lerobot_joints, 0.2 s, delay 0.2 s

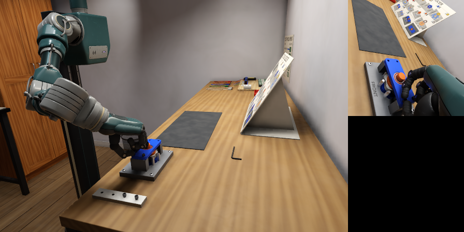R joints 26 39 17 61 71 -90 -75, 540 -444 54, 11 14 -98, 64 74 18, 0, tips 14 37 106, 23 52 108, 7 44 70, -10 41 62, -21 40 56. Torso joints 712. Base. Camera 832 -896 318, -35 89 -30, 94 35 -6
{"j1.pos": 26.3, "j2.pos": 39.3, "j3.pos": 17.1, "j4.pos": 61.3, "j5.pos": 71.4, "j6.pos": -90.3, "j7.pos": -75.2, "grip.pos": 0, "thumb_x.pos": 13.9, "thumb_y.pos": 37.4, "thumb_z.pos": 106.3, "index_x.pos": 23.4, "index_y.pos": 52.4, "index_z.pos": 108.3, "middle_x.pos": 6.7, "middle_y.pos": 44.5, "middle_z.pos": 70.2, "ring_x.pos": -10.0, "ring_y.pos": 41.0, "ring_z.pos": 62.0, "little_x.pos": -21.3, "little_y.pos": 40.3, "little_z.pos": 55.9, "t1.pos": 712.2, "forward.pos": 0.0, "left.pos": 0.0, "turn_left.pos": 0.0}

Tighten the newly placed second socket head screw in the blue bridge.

{"j1.pos": 26.2, "j2.pos": 39.3, "j3.pos": 17.2, "j4.pos": 61.4, "j5.pos": 71.3, "j6.pos": -90.3, "j7.pos": -75.2, "grip.pos": 0, "thumb_x.pos": 18.9, "thumb_y.pos": 41.8, "thumb_z.pos": 103.3, "index_x.pos": 19.8, "index_y.pos": 48.6, "index_z.pos": 105.3, "middle_x.pos": 6.7, "middle_y.pos": 44.4, "middle_z.pos": 69.9, "ring_x.pos": -10.1, "ring_y.pos": 41.0, "ring_z.pos": 61.7, "little_x.pos": -21.3, "little_y.pos": 40.4, "little_z.pos": 55.5, "t1.pos": 712.1, "forward.pos": 0.0, "left.pos": 0.1, "turn_left.pos": 0.0}
